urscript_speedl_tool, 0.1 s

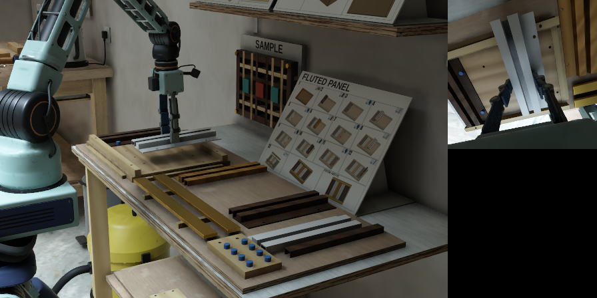R -153 462 1690, 3 100 1, 48 0 -88, 53. Base. Camera 1418, 0 29 96, 100 0 0

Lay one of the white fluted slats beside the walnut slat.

speedl(in_tool([-0.047, -0.232, 0.003, 0.00, 0.00, 0.00]), a=5)
rq_move(181)
set_base([0.000, 0.000, 0.00])
